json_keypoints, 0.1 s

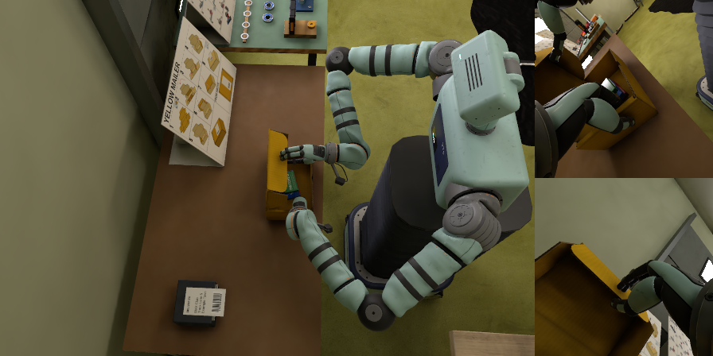R 503 -9 1003, 85 3 -52, 52 2 85, 20, tips 13 24 104, 17 55 105, 7 59 106. L 456 110 866, 0 0 -100, -14 99 0, 4, tips 12 -31 104, 17 -46 105, 4 -48 105. Base. Camera 478 605 2183, 6 -42 -90, -100 -6 -4
{"right": {"points": [400.6, -12.9, 1065.5, 492.5, -9.5, 985.8, 513.5, -8.7, 1020.3], "thumb": [12.5, 24.0, 103.8], "index": [17.1, 55.2, 105.2], "middle": [6.8, 58.9, 106.4]}, "left": {"points": [456.0, 109.8, 986.0, 454.8, 121.7, 866.0, 458.0, 98.1, 866.0], "thumb": [12.5, -30.7, 103.9], "index": [16.8, -46.2, 104.9], "middle": [4.4, -48.0, 105.0]}, "base": [0.0, 0.0, 0.000]}

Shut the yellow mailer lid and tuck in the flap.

{"right": {"points": [402.8, -13.1, 1064.2, 492.5, -9.9, 981.3, 516.5, -8.9, 1019.9], "thumb": [12.5, 19.7, 104.0], "index": [18.1, 57.5, 105.2], "middle": [3.3, 58.2, 103.5]}, "left": {"points": [456.0, 109.6, 984.6, 454.9, 119.6, 864.6, 457.6, 99.8, 864.6], "thumb": [16.8, -57.9, 90.3], "index": [16.5, -27.3, 95.4], "middle": [4.3, -37.7, 100.0]}, "base": [0.1, 0.2, 0.000]}
